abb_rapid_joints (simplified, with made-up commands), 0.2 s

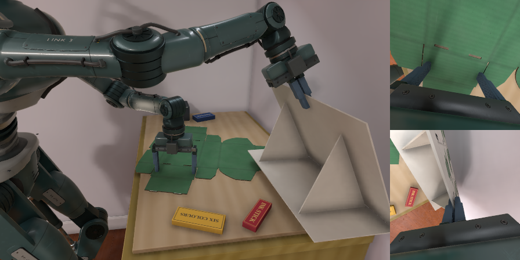R joints 86 18 -65 41 -135 81 -61, 728 -282 1070, 46 -27 -85, 86 -11 50, 2. L joints 49 -5 -65 68 41 -96 -51, 445 -69 807, 0 1 -100, 93 -37 0, 110. Torso joints 422. Base. Camera 321 -760 1237, 24 89 -39, 96 -27 0
T_ROB_R: MoveAbsJ [86.2,18.3,-64.7,41.2,-135.1,81.5,-60.7], v10, fine, tool0;
T_ROB_R: g_MoveTo 2.3;
T_ROB_L: MoveAbsJ [48.9,-4.8,-65.1,68.0,41.1,-95.8,-51.0], v10, fine, tool0;
T_ROB_L: g_MoveTo 110.0;
Set_torso [421.8];
Set_base [0.0,0.0,0.0];

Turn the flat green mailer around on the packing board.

T_ROB_R: MoveAbsJ [86.0,18.2,-64.7,40.6,-135.1,80.9,-61.0], v20, fine, tool0;
T_ROB_R: g_MoveTo 0.0;
T_ROB_L: MoveAbsJ [47.0,-8.0,-64.5,65.2,37.8,-94.6,-40.6], v150, fine, tool0;
Set_base [0.0,0.1,0.0];
